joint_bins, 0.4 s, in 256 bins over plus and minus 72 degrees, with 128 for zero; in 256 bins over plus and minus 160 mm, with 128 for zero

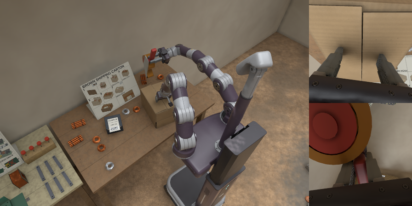R joints 2 55 14 42 -89 -83 49, 651 12 444, 15 99 -2, -93 13 -34, 26. L joints -21 24 18 109 -9 7 11, 479 35 212, 36 -12 -93, 31 95 0, 74. Torso joints 776. Base. Camera -360 666 1494, 51 -35 -78, -57 -82 -1

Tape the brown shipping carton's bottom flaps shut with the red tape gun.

128 139 133 126 129 127 114 40 128 129 129 128 127 127 129 203 128 128 128 128
